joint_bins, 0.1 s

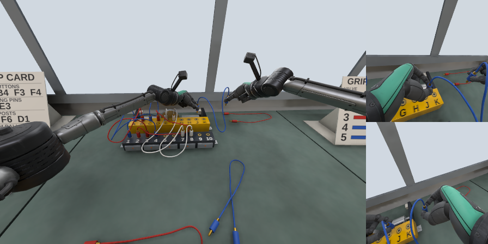R joints 110 56 -95 91 60 -45 101, 715 -229 179, 41 55 -72, 81 -59 0, 3, tips 15 33 124, 16 57 126, 7 45 63, -10 43 56, -22 42 51. L joints 95 15 -82 59 79 -31 61, 732 -93 132, 5 -75 -66, -100 -1 -6, 1, tips 15 -36 124, 16 -60 126, 6 -45 63, -10 -43 56, -22 -42 51. Torso joints 170. Base. Camera 192 -4 428, 81 -4 -58, -4 -100 1

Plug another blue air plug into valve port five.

125 128 127 128 125 131 131 0 128 128 128 128 127 127 128 128 128 128 128 128 128 128 128 125 127 128 125 128 131 125 1 128 128 128 128 128 128 128 128 128 128 128 128 128 128 128 129 128 128 128
